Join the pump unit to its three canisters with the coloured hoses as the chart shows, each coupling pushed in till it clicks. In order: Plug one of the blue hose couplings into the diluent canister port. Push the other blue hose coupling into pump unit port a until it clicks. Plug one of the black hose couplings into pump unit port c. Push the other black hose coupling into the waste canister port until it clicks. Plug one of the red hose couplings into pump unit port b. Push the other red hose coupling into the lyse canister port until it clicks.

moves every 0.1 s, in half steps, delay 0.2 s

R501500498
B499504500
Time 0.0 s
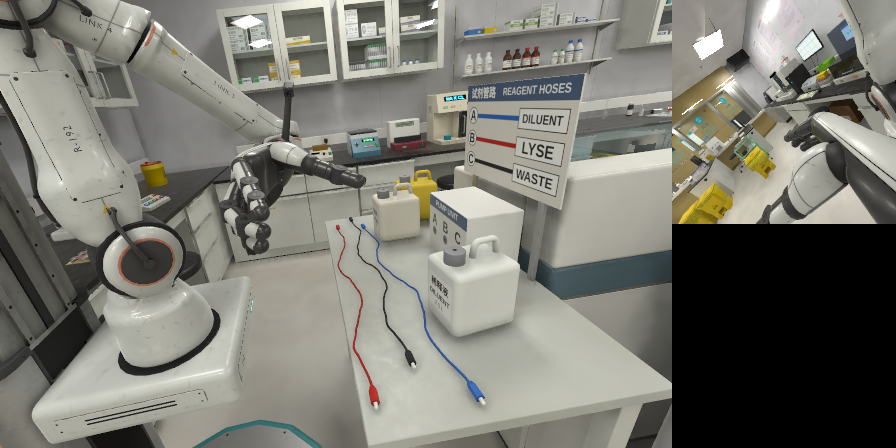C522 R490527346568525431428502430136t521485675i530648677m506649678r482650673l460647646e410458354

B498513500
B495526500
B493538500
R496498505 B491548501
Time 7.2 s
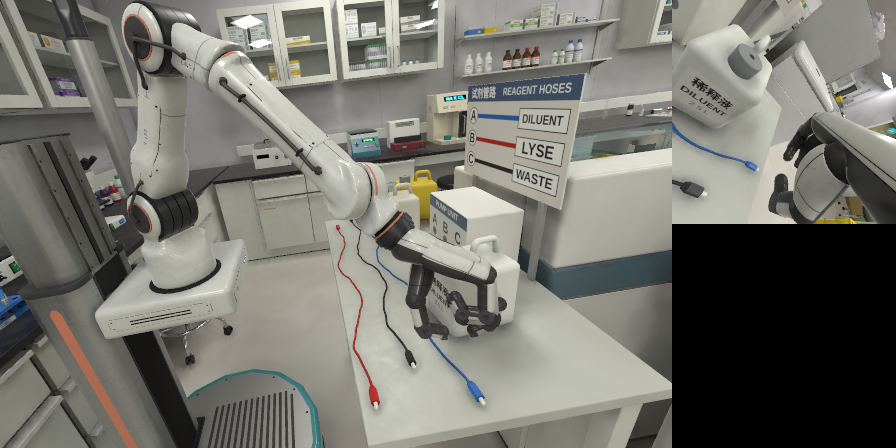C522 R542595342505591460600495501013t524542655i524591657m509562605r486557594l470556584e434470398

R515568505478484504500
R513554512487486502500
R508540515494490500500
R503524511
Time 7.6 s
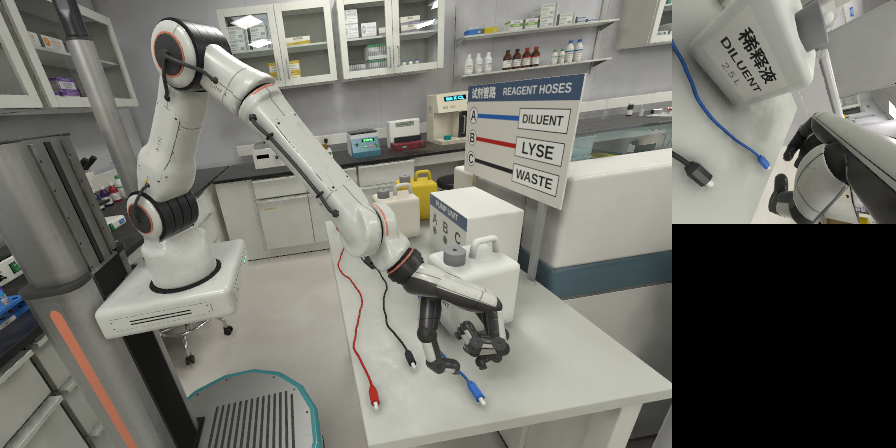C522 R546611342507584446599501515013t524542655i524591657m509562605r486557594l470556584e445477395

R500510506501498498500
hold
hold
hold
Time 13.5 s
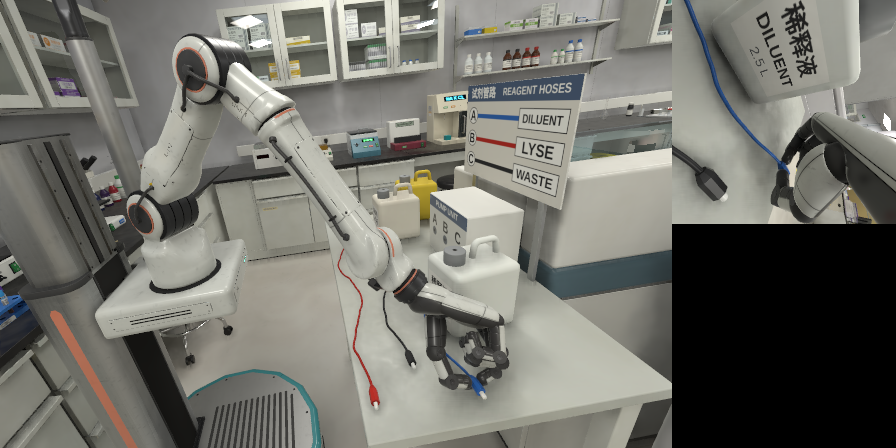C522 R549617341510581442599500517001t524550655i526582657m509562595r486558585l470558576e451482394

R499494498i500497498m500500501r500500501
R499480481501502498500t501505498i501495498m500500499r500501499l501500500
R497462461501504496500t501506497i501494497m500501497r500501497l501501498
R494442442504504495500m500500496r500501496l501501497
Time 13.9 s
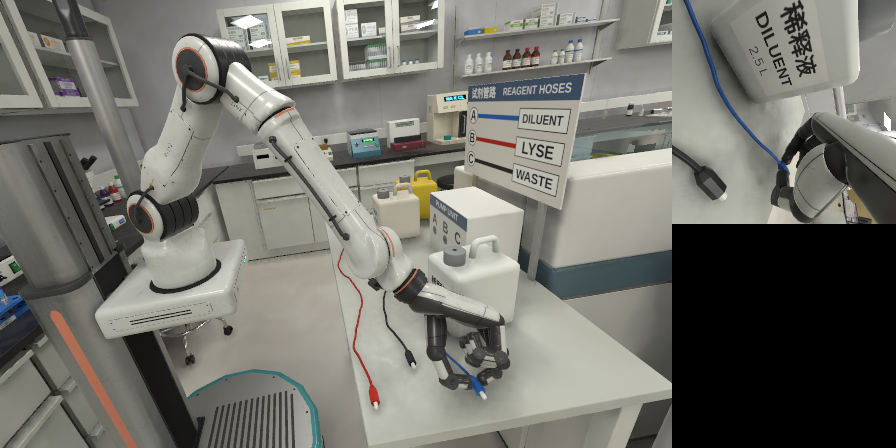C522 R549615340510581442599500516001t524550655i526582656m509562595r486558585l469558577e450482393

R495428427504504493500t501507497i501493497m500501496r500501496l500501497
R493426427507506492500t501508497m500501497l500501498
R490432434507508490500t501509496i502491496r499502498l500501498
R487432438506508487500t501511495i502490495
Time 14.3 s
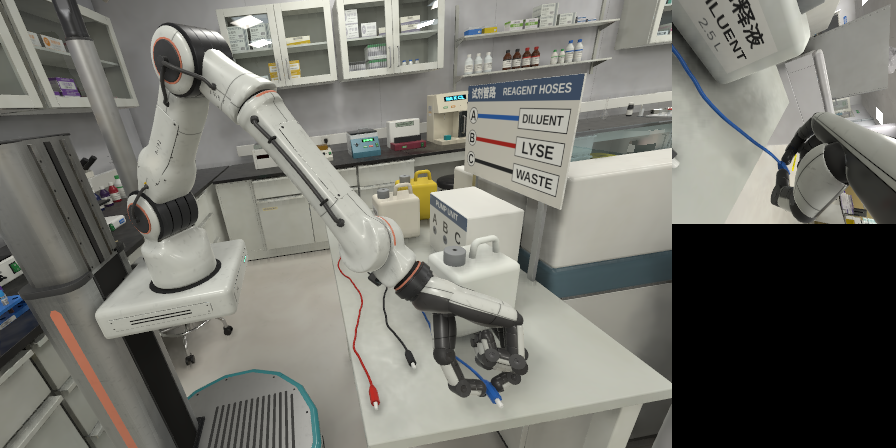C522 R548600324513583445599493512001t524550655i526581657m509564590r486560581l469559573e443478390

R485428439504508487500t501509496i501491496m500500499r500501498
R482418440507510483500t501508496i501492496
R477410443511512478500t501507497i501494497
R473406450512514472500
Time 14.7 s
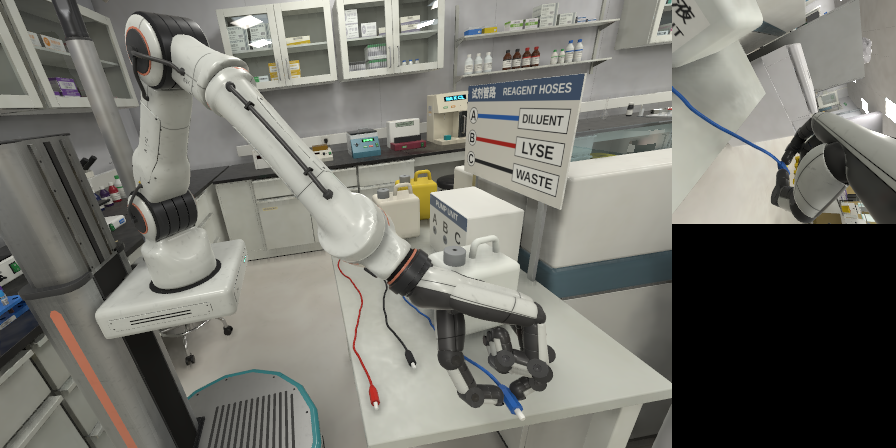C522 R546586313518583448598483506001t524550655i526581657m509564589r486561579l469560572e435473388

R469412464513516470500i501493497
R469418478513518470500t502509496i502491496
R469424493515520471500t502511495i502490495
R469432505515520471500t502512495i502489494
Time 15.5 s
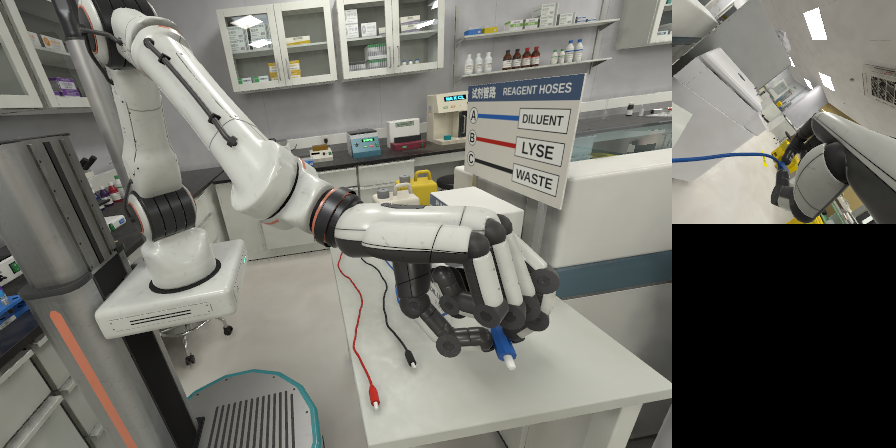C522 R534553307541581459580446474001t524550655i526581657m509564589r486561579l469560572e415463397

R479462548521522479500
R481466555521522479500
R484470560523520480500
R486472562523520480500
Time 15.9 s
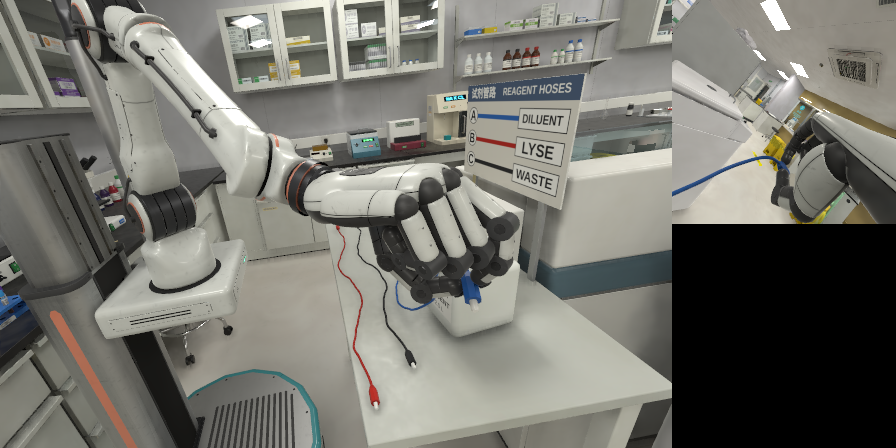C522 R529543319551578464561438451001t524550655i527581657m509564589r486561579l469560572e407459407

R488476567525520480500
R489482572526520483500
R492486575526518483500
R494490577526518483500
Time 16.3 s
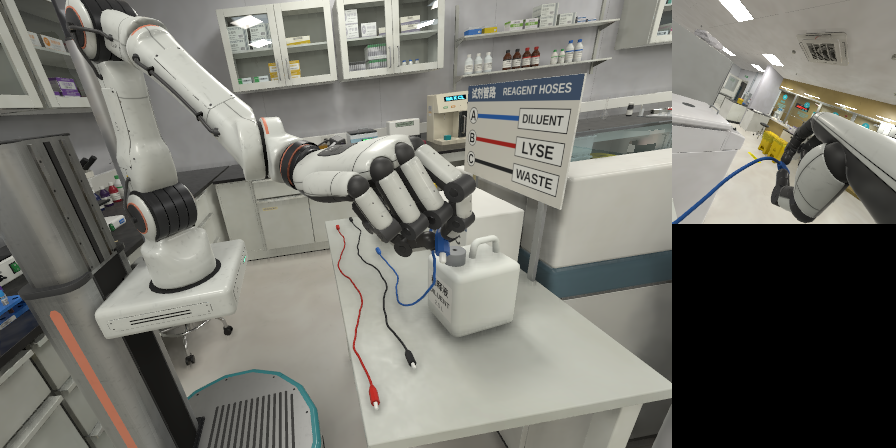C522 R527538333559576470542441431001t524550655i527581657m509564589r486561579l469560572e397458415

R497496580528518483500
R499500581528518483500
R501504582528518483500
R503512582528516483500
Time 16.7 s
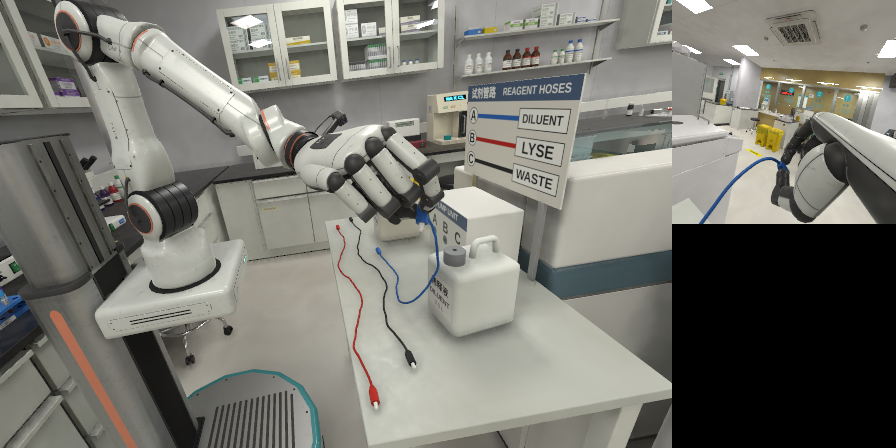C522 R526536348565572476525449417001t524550655i527581657m509564589r486561579l469560572e389458419

R506518585530516484500
R508522586530516484500
R510530586528516483500
R512540585528516483500
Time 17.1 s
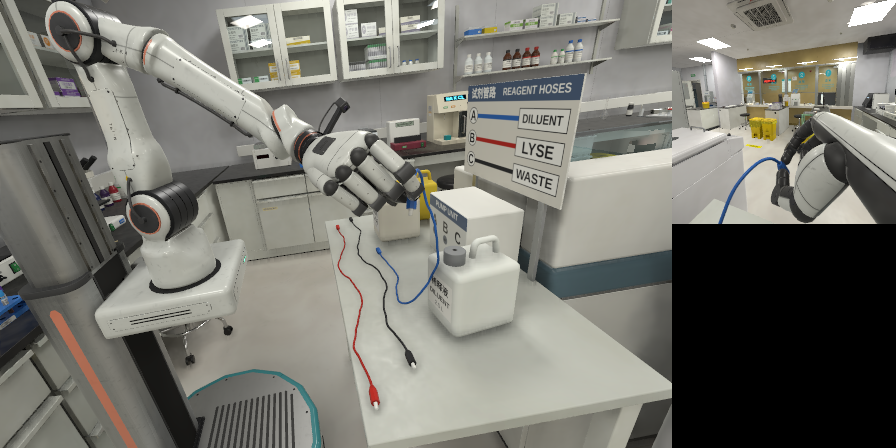C522 R527539366572566481507466406001t524550655i527581657m509564589r486561579l469560572e388458418

R515552584529514481500
R518564579527514481500
R523580570525516480500
R525586557522514483500
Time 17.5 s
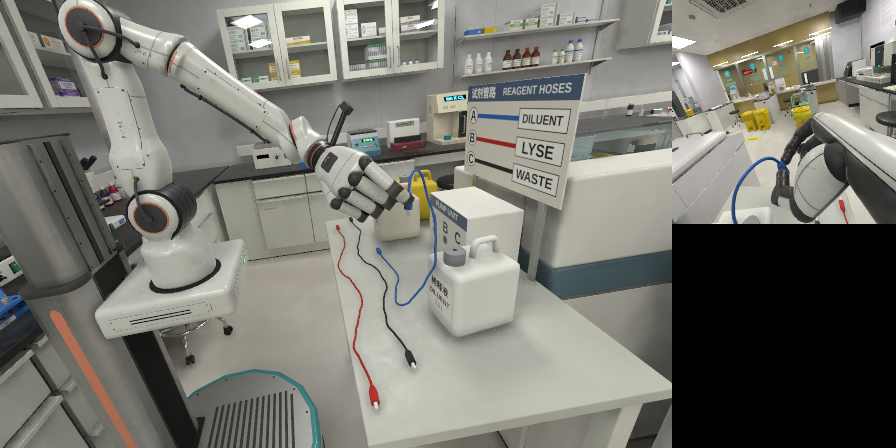C522 R532550385581557483489487401001t524550655i527581657m509564589r486561579l469560572e399458418

R523578536516510488500
R516562517509506492500
R510546507506502495500
R506528502504500499500t503513494i502487493
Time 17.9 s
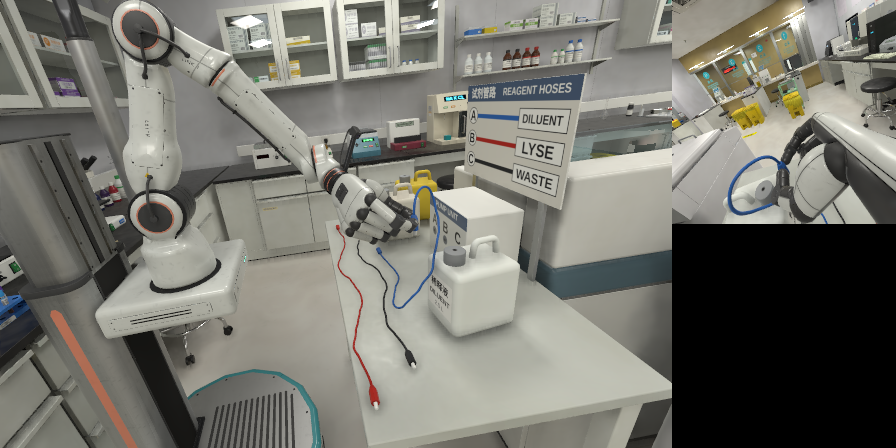C522 R536564392584551482480498402001t524550655i527581657m509564589r486561579l469560572e418461422

R500512500t503514493i502486492
R498502499t503513494i501487493
Rt502509496i500491495m500500499r499501499
Rt502506497i500493496
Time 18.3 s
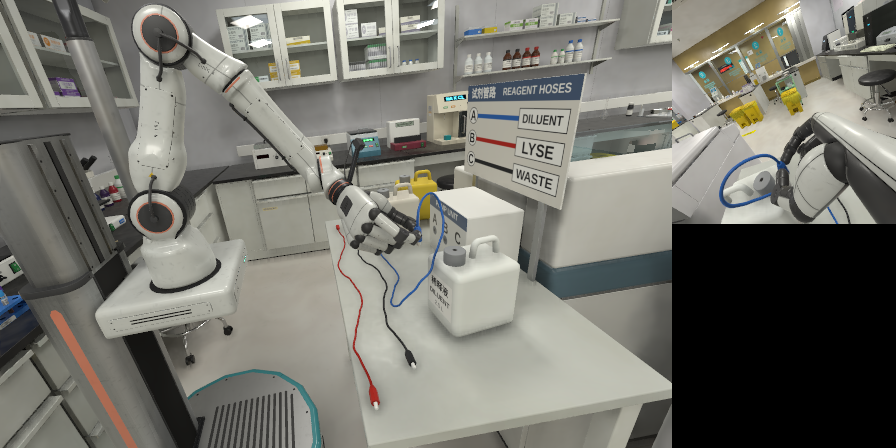C522 R537568392584551483480500402001t525550655i526581657m509564589r486561579l469560572e421462423

Ri501494497
Rt501507497
hold
hold
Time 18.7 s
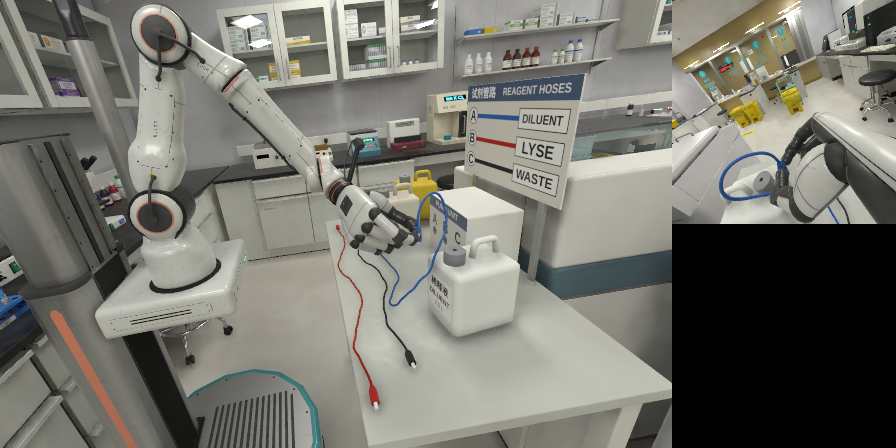C522 R537568392584551483480500402001t526550655i526581656m509564588r485561579l469560572e421462423

hold
R516498496
R535498494499500502500
R555498489501500504500
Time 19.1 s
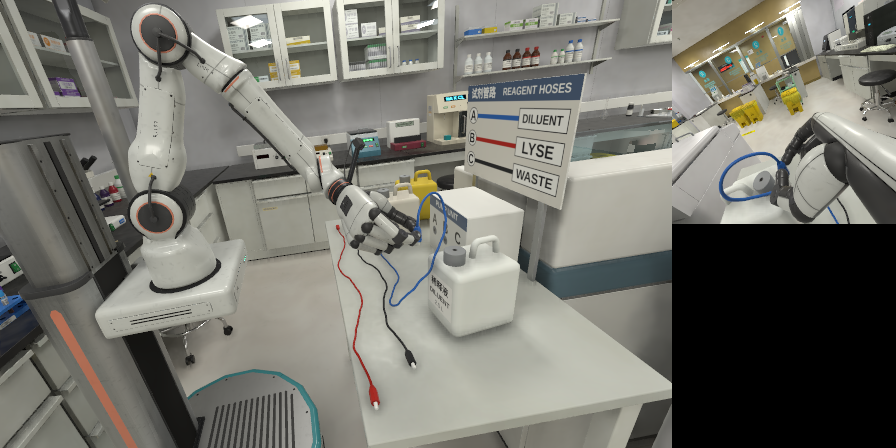C522 R540568392584551483480500402001t525550655i526581656m509564588r485561579l469560572e422463423

R562498487501500504500t501508497i501493497m500500501r500500501
R558498488501500504500
R545498490501500504500t501509496i502492496
R529496492t501511495i502490495r500500499
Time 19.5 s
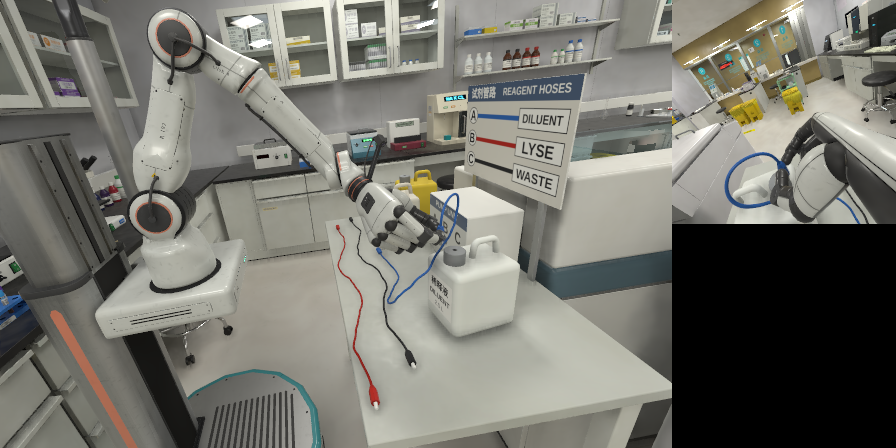C522 R551568390582554483480499402001t525550655i526581657m509564589r486561580l469560572e430466423

R520496496t501512494i502489494
R509498498500500500500t501514494i502487493
Rt501510495i501491495m500500499
Rt501507497i501494497r500501499
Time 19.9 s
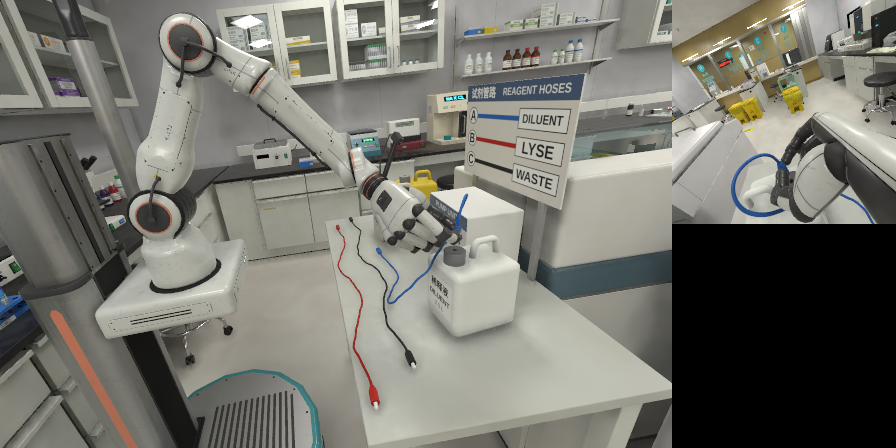C522 R557568389582555483480499402001t525550655i526581657m509564589r486561579l469560572e433467423

hold
hold
R496500499
hold
R494502500
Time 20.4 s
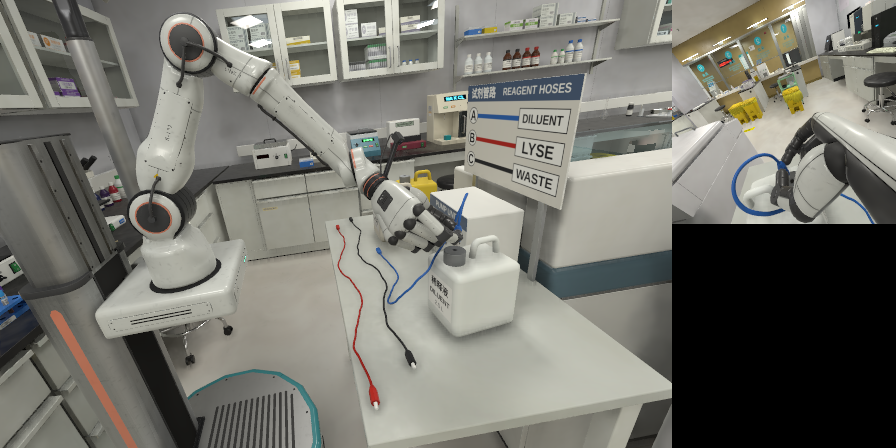C522 R556568389582555483480499402001t525550655i526581657m509564588r486562579l469560572e433467423

R494504500
R494504500
R496504499
R498506499
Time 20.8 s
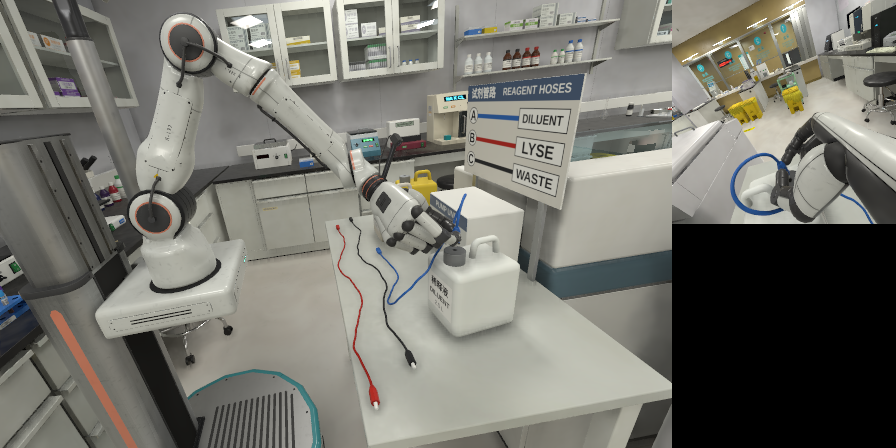C522 R556569389582555483480499402001t525550655i526581657m509564588r486562579l469560572e433467423

R498506499
R498506499
R498506499
R498506499
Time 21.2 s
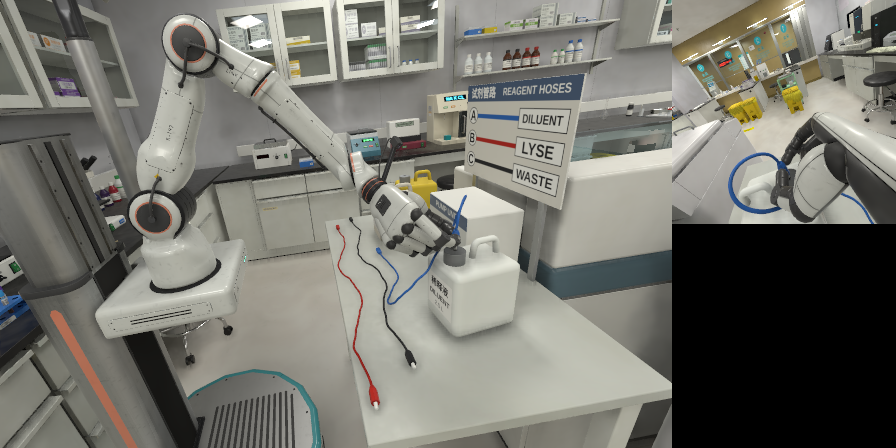C522 R556571389582555483480499402001t525550655i526581657m509564588r486562579l469560572e434468423

R498506499
R496506499i501493496m500500501
R496508499t500509496i501491496
R496508499t500511495i502490495
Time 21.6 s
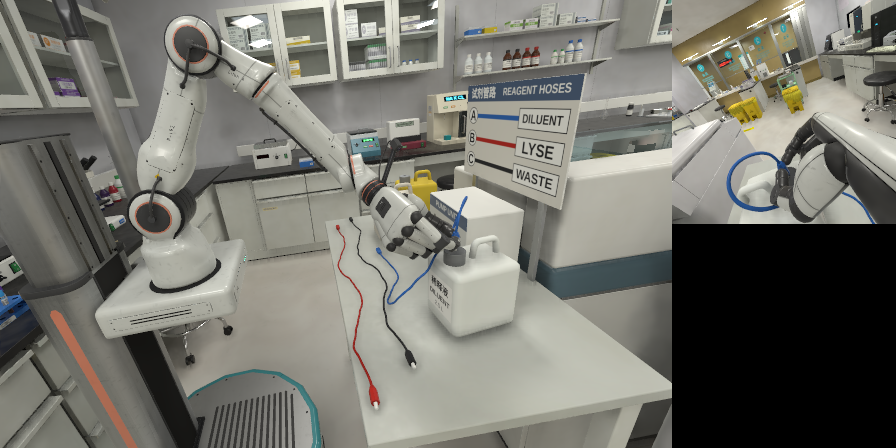C522 R555572389582555483480499402001t526550655i526581656m509564589r486562579l469560572e435468423

R496510499t500512494i502489494
Rt500514493i502488493
Rt500515493i503486493
R498506499
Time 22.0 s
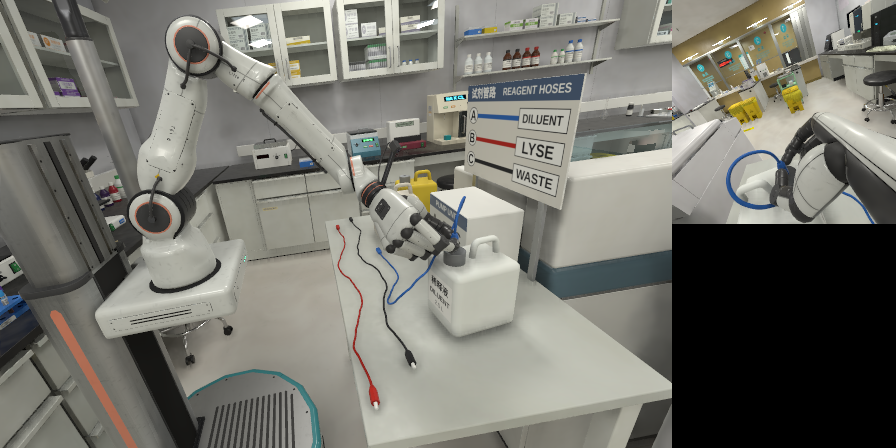C522 R555573389582555483480499402001t526550655i526581656m509564589r486562579l469560572e436468423

hold
hold
hold
R499508498t500519490i502482489
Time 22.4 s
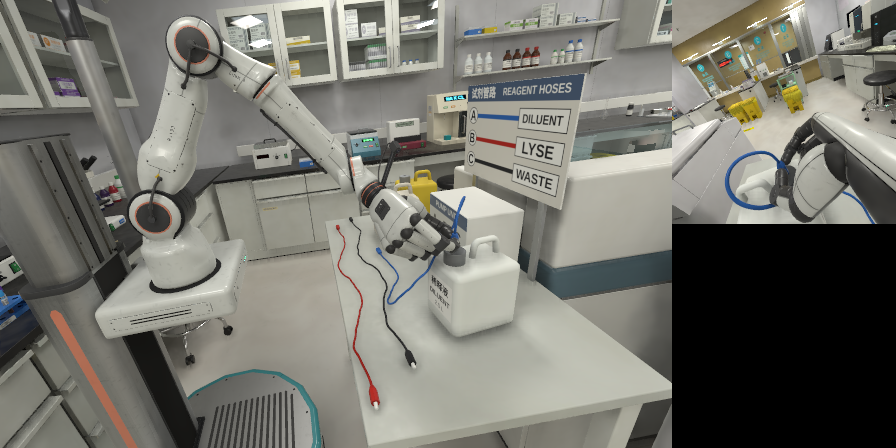C522 R555573389582555483480499402001t526550655i527581656m509564589r486562579l469560572e436468423

R499512498498500501500t501521490i503481489
R497516497496500501500t500521489
R498516493493500502500t501521489i494485490
R495522496493500502500t502522489i502481489
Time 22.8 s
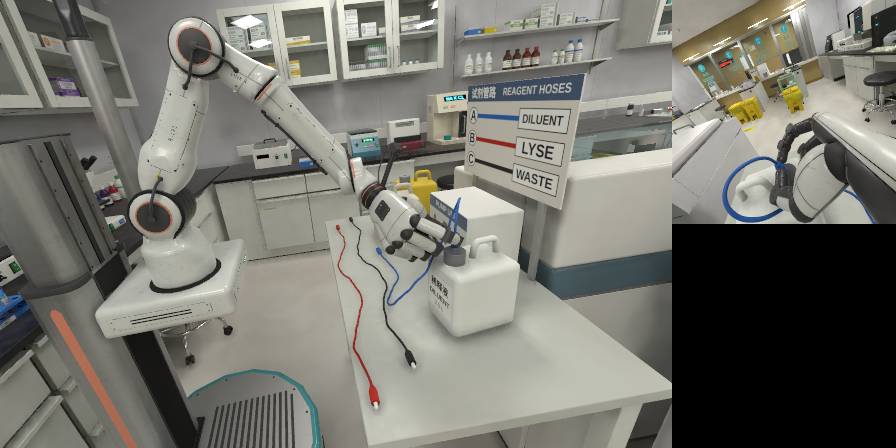C522 R555573389582554482480497402001t525550655i527580656m509564589r486562579l469560572e437469424

R497520497493500502500
R497516495495500503500
R495522494
R495524494
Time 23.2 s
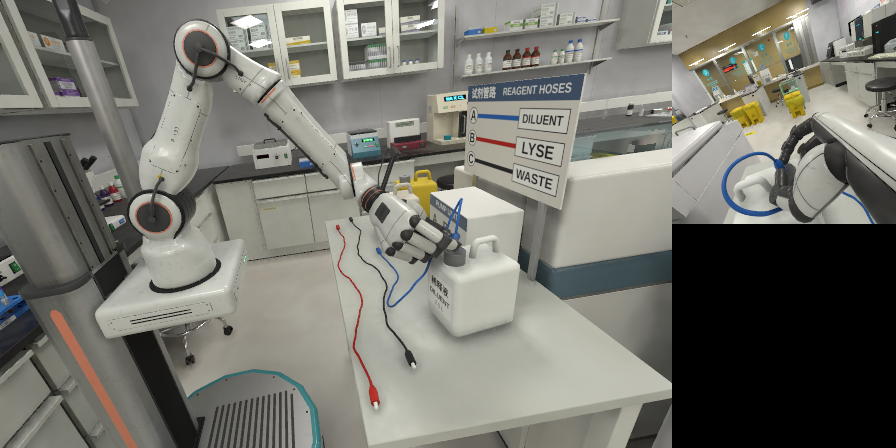C522 R555575389581554480481492402001t527550655i530580656m509564589r486562579l469560572e439470424

R495522494
R495520494
R497520495
R497518495
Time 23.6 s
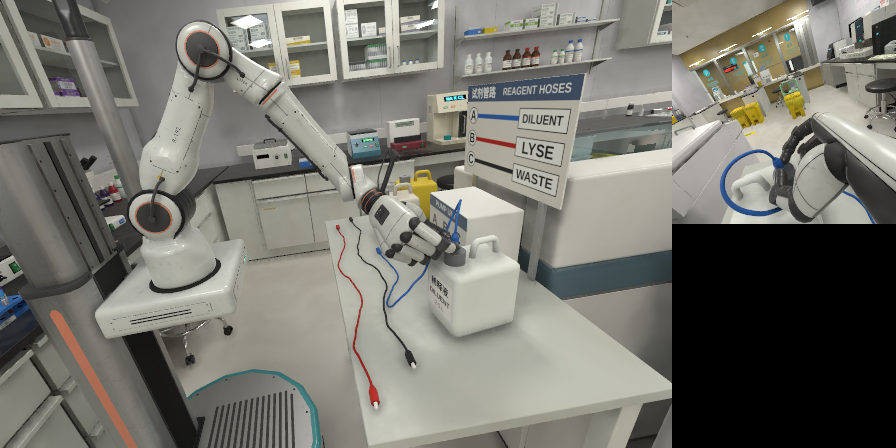C522 R555576389581555480481492402001t527550655i529580656m509564589r486562579l469560572e439471424

hold
hold
hold
R501500498500500500500
R499504498
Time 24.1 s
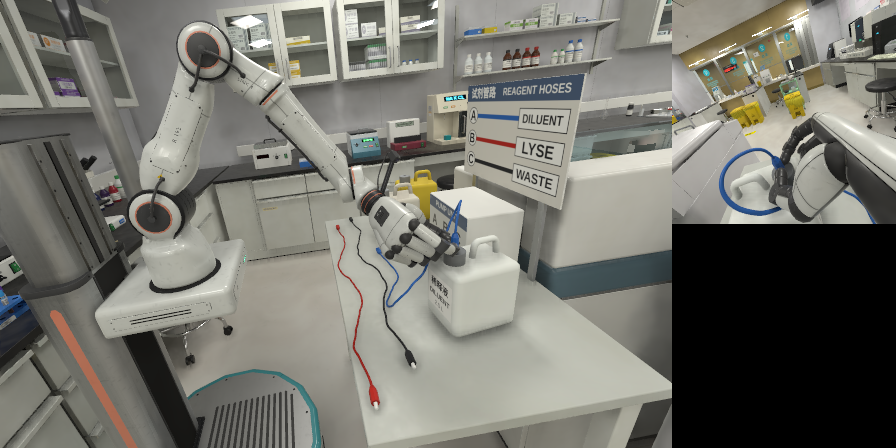C522 R555576389581554480481493402000t528550655i529580656m509564589r486562579l469560572e440471424

R499510496
R497510495499502502500
R497508495
R499506496
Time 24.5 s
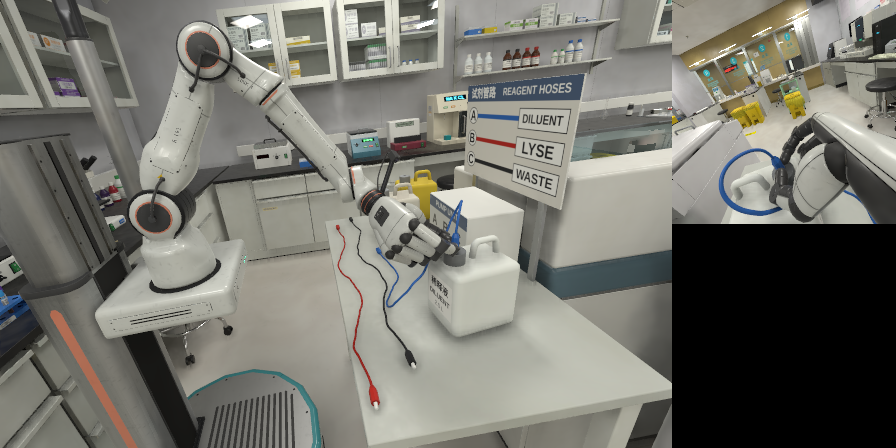C522 R555576389581555479480493402000t527550655i529580657m509564589r486562579l469560572e440471425

hold
R497504495
hold
Rt500522489i501480488
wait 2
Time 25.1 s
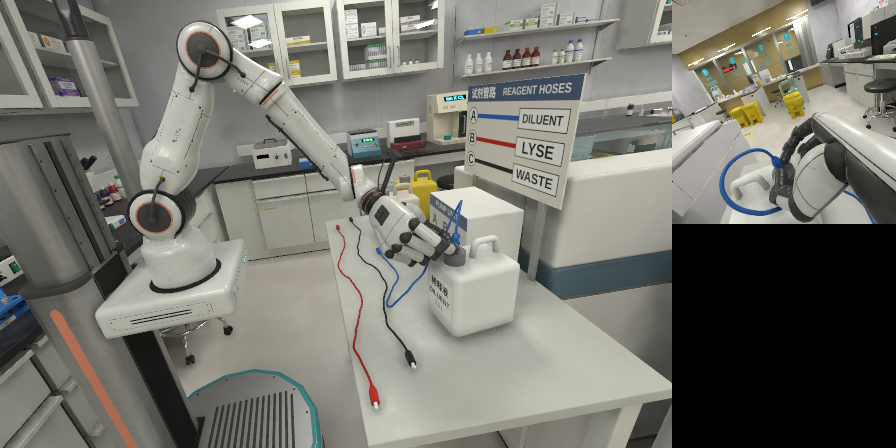C522 R555576389581555479480493402000t527550655i529580657m509564589r486562579l469560572e439471425

R497506497
hold
R498498499500500500500
hold
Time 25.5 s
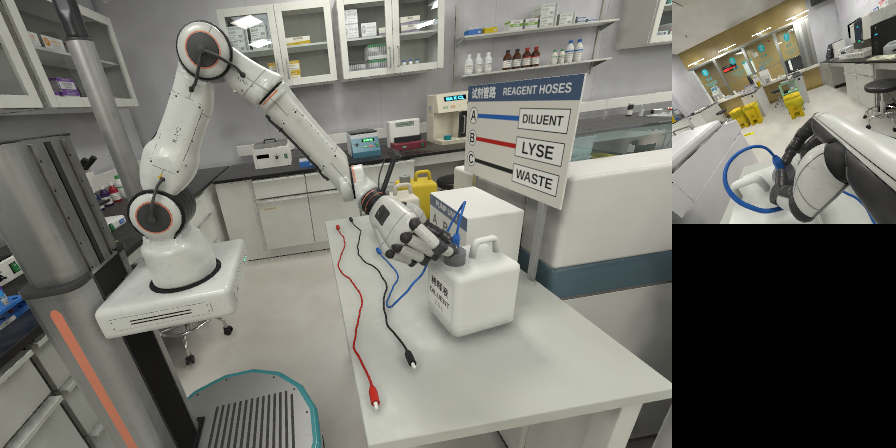C522 R555576389581555479480492402000t526550656i526580657m509564589r486562579l469560572e439471424

hold
hold
R498498499
hold
Rt501523487i504480488
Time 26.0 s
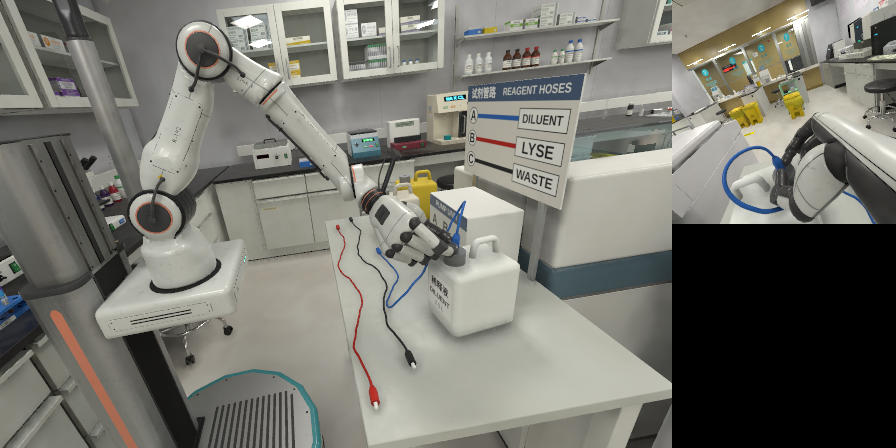C522 R555576389581555479480492402000t526550656i526580657m509564589r486562579l469560572e439470424

hold
Rr499500500
Rt501516491i502487492m500499503r500499502l501499502
Rt499503496i499501497m500499508r500497509l502497507
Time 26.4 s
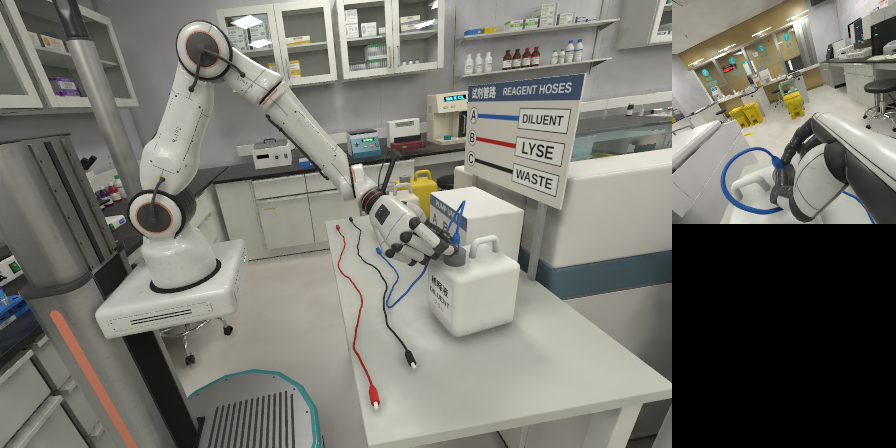C522 R555576389581555479480492402000t526550656i527580657m509564589r486562579l469560572e439470425

Rt498493499i498510499m500496512r500498509l501497510
Rt499491500i498512500m500498511r500498506l501498509
Rt499490501i498511502m499500508r500500503l500499505
Rt499493501i499504501m499502505r500500503
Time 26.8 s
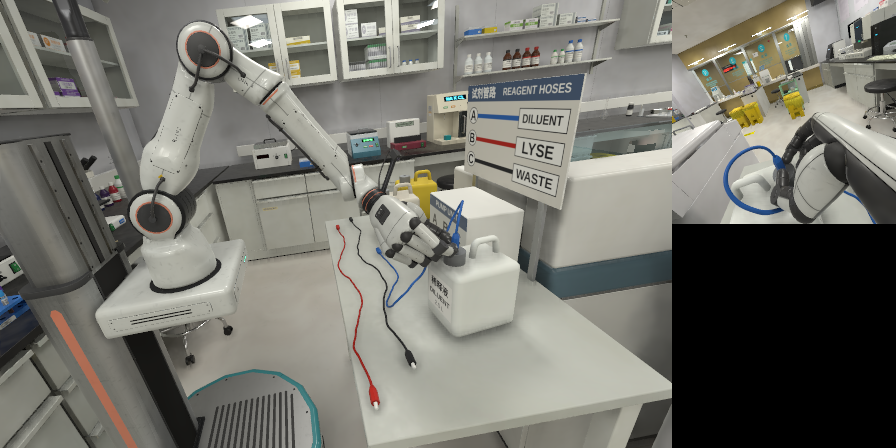C522 R555576389581555479480492402010t525544655i525590656m509560602r486558588l470556582e439470424

Rr500500503l500499502
Ri500499500r500500503
Rr500499502
Rr500499502
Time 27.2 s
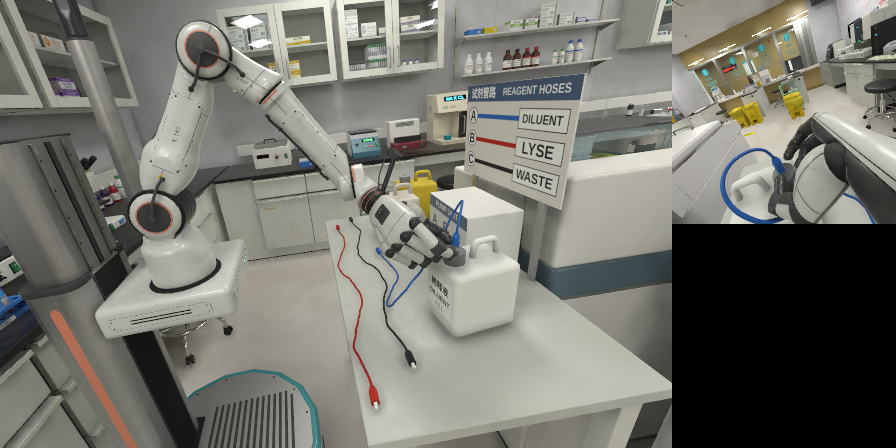C522 R555576389581555479480492402016t524540655i524593657m508562605r486558592l469555585e439470424

R494500500t500501500
R490502499
R492502500
Rt499501500
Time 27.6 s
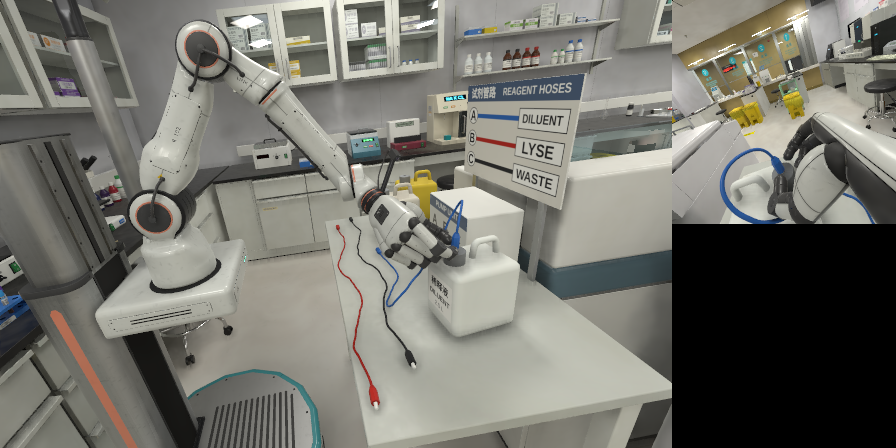C522 R554576389581555479480493402016t525540655i524592657m508562605r486557593l469555585e439470424

Rt498502500
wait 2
R501496498499500498500
R503492497499500496500t498501499
R505490497500500494500t499501499
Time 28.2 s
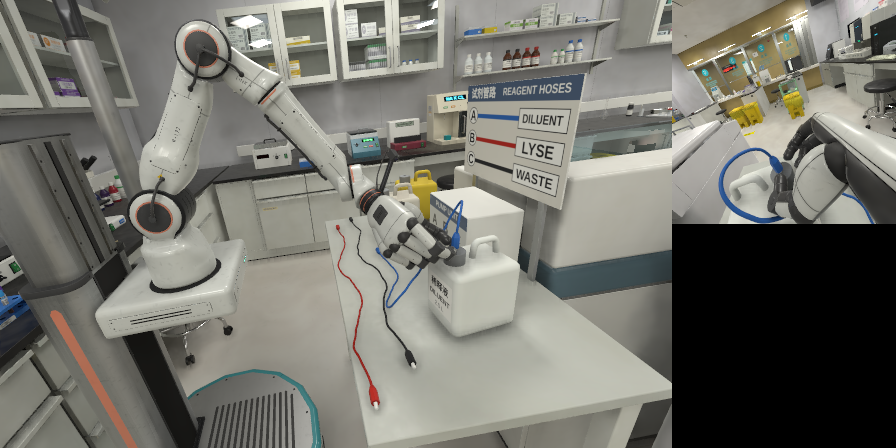C522 R554576389581555479480493402014t525542655i524592657m508562605r486557593l469555585e439470425

R505488497500500494500
R505490497500500494500t501500500
R505490497500500494500
R503490497500502494500
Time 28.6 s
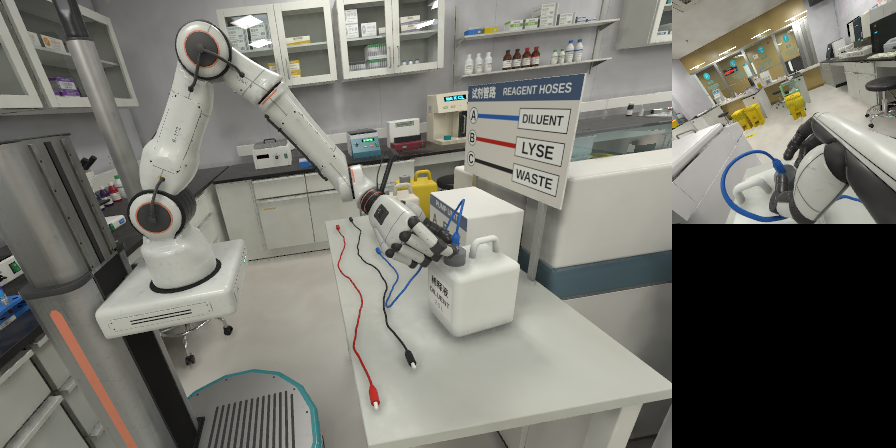C522 R555574389583551479480493402013t523543654i524592657m508562605r486557593l469555585e439470424

R503488497500502494500
R502492499501500496500
hold
hold
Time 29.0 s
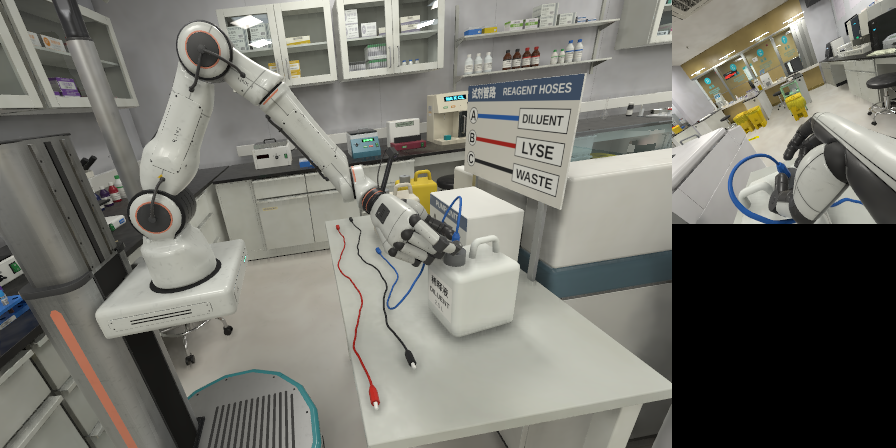C522 R557572388585548479479494402013t524543654i524592657m508562605r486557593l469555585e439470424

Rt500502501i500497500
Rt500504501i500495500
Rt500504500i501494499
Rt500503500i501494500
Rt500502500i501494500
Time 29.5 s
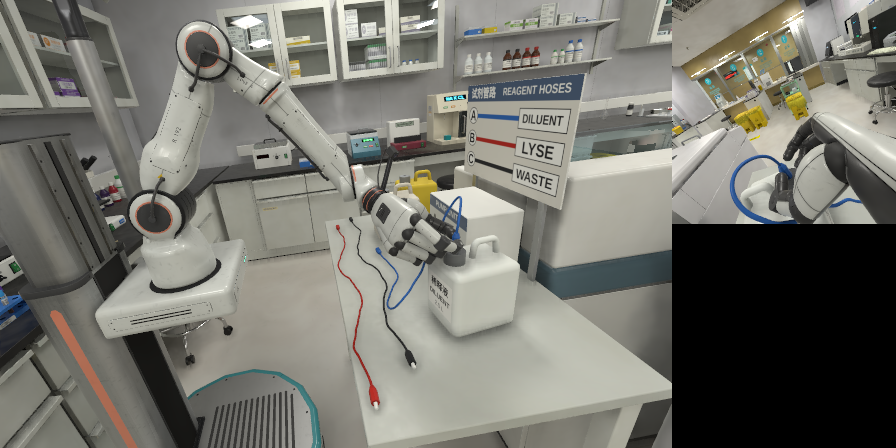C522 R557572388585548479479494402008t524546655i525589657m509562605r486557593l469555585e439470424

Rt500502500i500495500
Rt500503500i500494500
Rt500504500i500494500
Rt500499499i500499499
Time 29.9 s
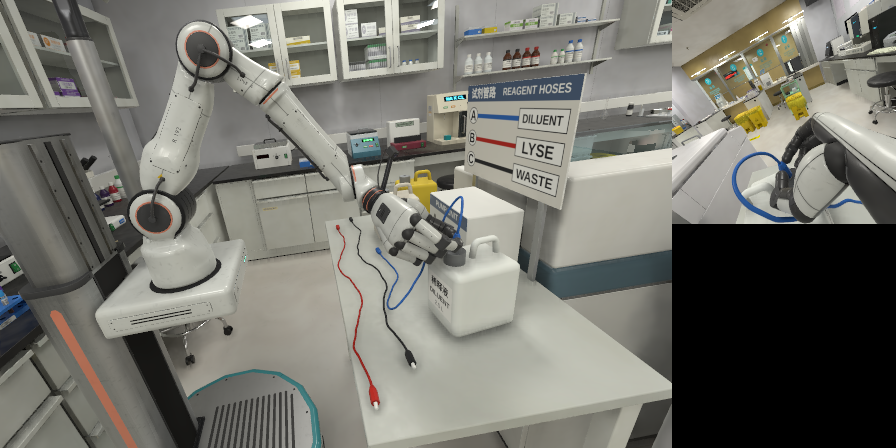C522 R557572388585548479479494402004t524548655i526583657m509562605r486557593l469555585e439470424

Rt500501498i500498498m500500499r500500499l501501499
Rt501503498i501497497m500499495r500500496l501501496
hold
Rt501504499i501496499m500500495r500500496l501501496
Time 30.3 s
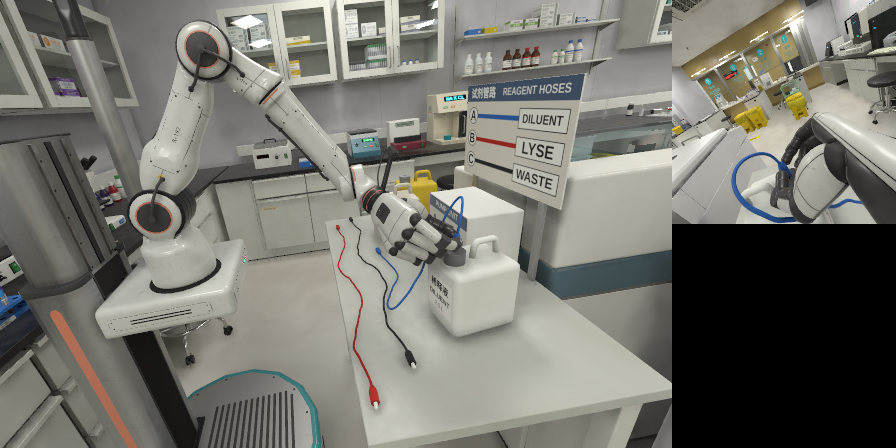C522 R557572388585548479479494402003t524548654i526582657m509562605r486557593l470555584e439470424

Rt500504499m500500495r500500496l501501496
Rr500500496
Rm500500496r500501496l500501497
Rm500500496r500501496l500501497
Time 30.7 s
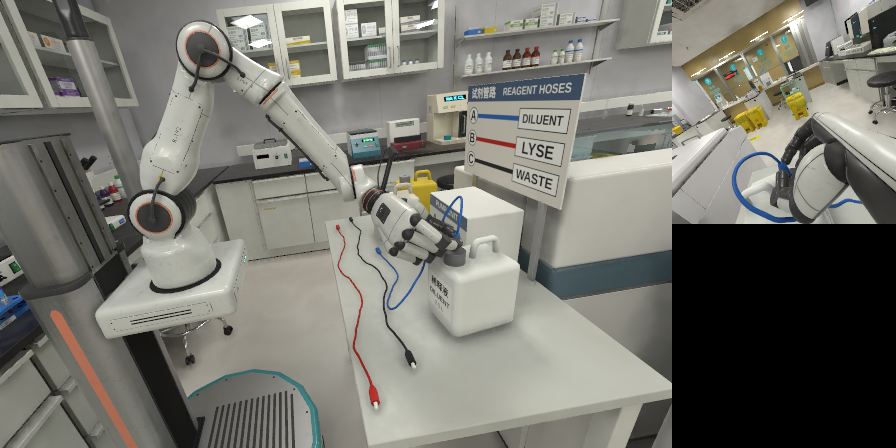C522 R557572388585548479479494402002t525548655i526581657m509561597r486557587l470557578e439470424

hold
R497498497m500501497r499501497l500501498
hold
hold
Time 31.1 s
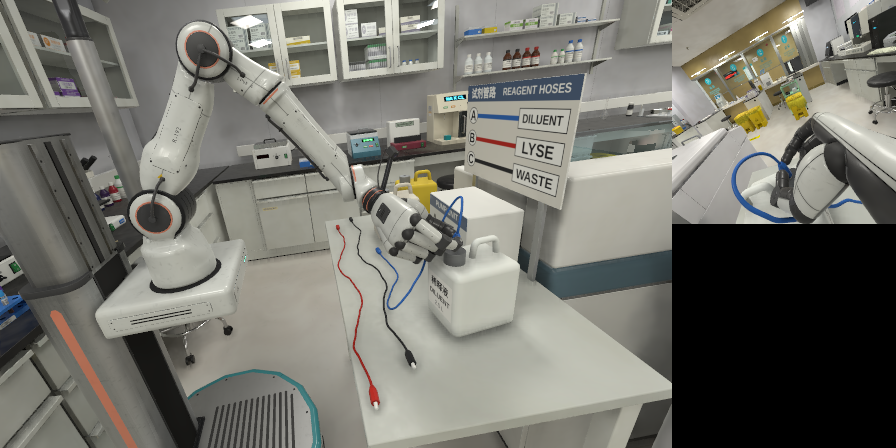C522 R557572388585548479479494402002t524548655i526581657m509561593r486558583l470558575e439470424

Rm500501499r500502499
hold
Rt501509496i501492495m500500501r500501501l501499501
Rt502516493i503486492
Rt503521490i504481489m501500500r499500500l501500500
Rm500501498r500501498l500501498
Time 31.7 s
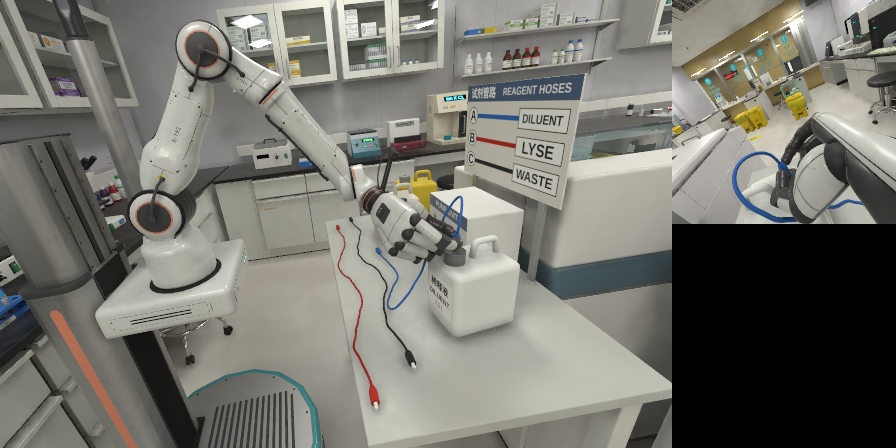C522 R557572388585548479479494402002t525549655i526581657m509563592r486560582l469558575e439470424

Rt502522490
Ri504482490m500501498r500501498l500501498
Rt503522489
R496502499498500499500m500500499
